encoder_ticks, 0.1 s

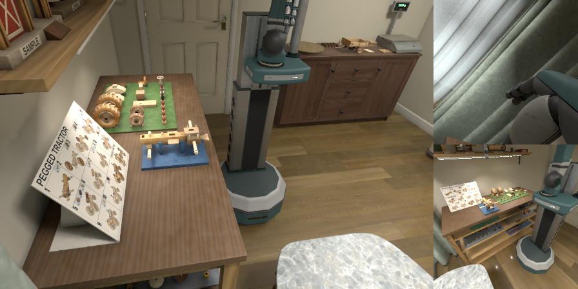R joints 21 -12 110 21 2, 544 -166 1384, 38 -13 -92, 85 -35 40, 96, tips 15 -12 123, 21 106 124, 4 106 125. Torso joints 719. Base. Camera 1337 -535 1560, -79 17 -59, 18 98 4
2284,1915,3297,2290,2068,96,15,-12,123,21,106,124,4,106,125,719,0,0,2048

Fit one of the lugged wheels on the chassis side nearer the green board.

2349,1936,3332,2239,2063,96,15,-12,123,21,106,124,4,106,125,719,0,0,2048
